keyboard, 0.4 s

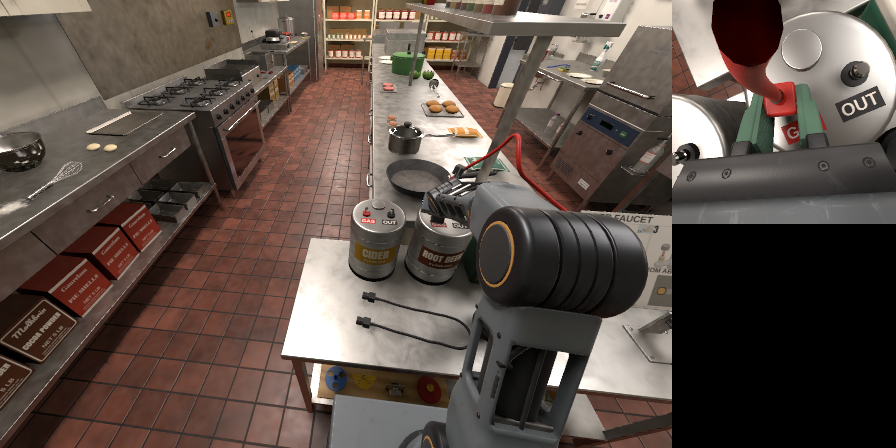R 301 469 582, 27 71 66, 93 0 -38, 24. Base. Camera 1528, 0 67 74, 100 0 0

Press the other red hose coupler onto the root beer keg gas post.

> f10 w1 x24
